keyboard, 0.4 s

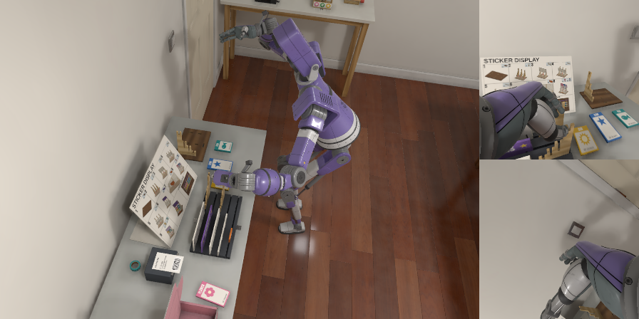R 15 1144 1765, -57 -6 -82, -79 29 53, 96, tips 15 -12 123, 21 106 124, 4 106 125, -13 107 122. L 0 1465 1162, 5 82 57, 99 4 -14, 24, tips 15 -28 124, 24 -66 125, 6 -66 125, -10 -40 66. Base. Camera 1675, 4 76 65, 100 -5 0

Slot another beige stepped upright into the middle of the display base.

L> f6 w2
